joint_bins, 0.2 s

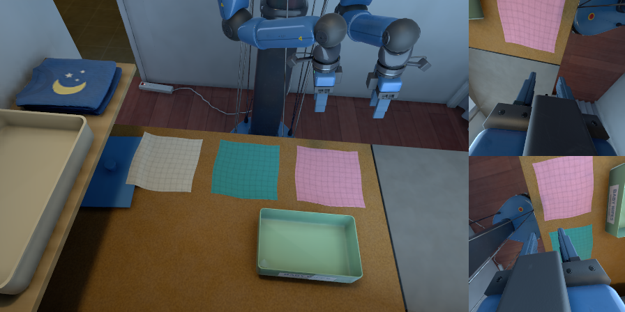R joints -52 7 111 2 -109 -36, 329 112 233, 7 13 -99, 100 -3 6, 44. L joints 8 -16 134 -8 -111 -102, 334 280 232, 11 14 -98, -99 3 -10, 44. Torso joints 828. Base. Camera 968 -92 862, -55 -4 -83, -9 100 2

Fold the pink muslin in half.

128 129 129 128 127 128 119 128 129 129 128 126 128 119 113 128 128 128
